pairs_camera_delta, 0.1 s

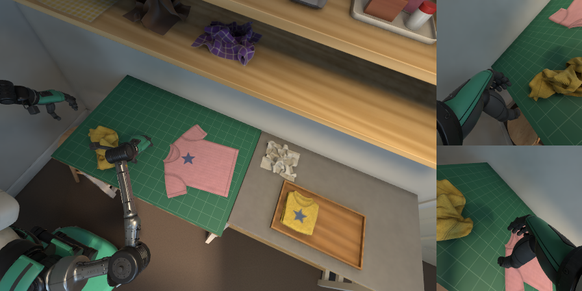R -336 30 910, -12 48 87, 19 -85 50, 70, tips 14 4 124, 21 89 125, 4 89 125, -12 90 122, -27 89 109. L -660 -143 933, -10 49 87, -61 66 -44, 60, tips 15 -9 124, 21 -84 125, 4 -84 125, -13 -85 122, -28 -87 109. Base. Camera 1007, 12 -48 -87

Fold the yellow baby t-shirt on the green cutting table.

R: position x=-30 y=-6 z=+13 rotation rx=-0.8 ry=+3.1 rz=+5.7 grip=+1 thumb thumb_x=+0 thumb_y=-1 thumb_z=+0 index index_x=+0 index_y=+0 index_z=+0 middle middle_x=+0 middle_y=+0 middle_z=+0 ring ring_x=+0 ring_y=+1 ring_z=+0 little little_x=-1 little_y=+2 little_z=-1 | L: position x=+0 y=+0 z=+0 grip=+1 thumb thumb_x=+0 thumb_y=+0 thumb_z=+0 index index_x=+0 index_y=+0 index_z=+0 middle middle_x=+0 middle_y=+0 middle_z=+0 ring ring_x=+0 ring_y=+0 ring_z=+0 | base forward=+0 left=+0 turn_left=+0.0
